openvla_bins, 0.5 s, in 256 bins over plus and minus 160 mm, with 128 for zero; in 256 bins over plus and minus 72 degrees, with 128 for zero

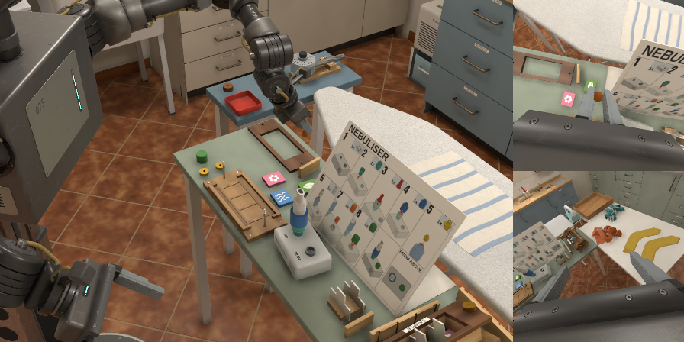R -155 223 887, 83 43 35, -2 67 -75, 110. L 130 -116 1629, 45 50 74, 48 56 -67, 17. Camera 1213, -1 -76 -65

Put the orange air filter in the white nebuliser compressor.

128 128 128 128 128 128 255 130 190 54 128 129 130 30
